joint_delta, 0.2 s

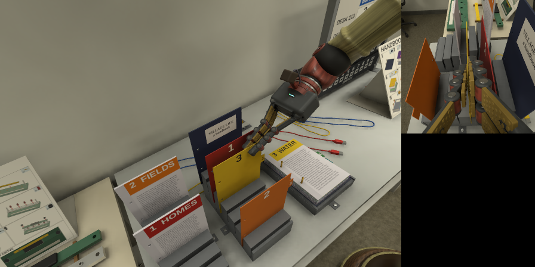R joints -20 8 49 85 87 51 46, 552 418 253, 7 85 -52, 100 -8 0, 0. Torso joints 261. Base. Camera 304 688 630, 67 -36 -65, -58 -80 -15

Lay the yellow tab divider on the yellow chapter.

R509486495512487507508499 B500500500
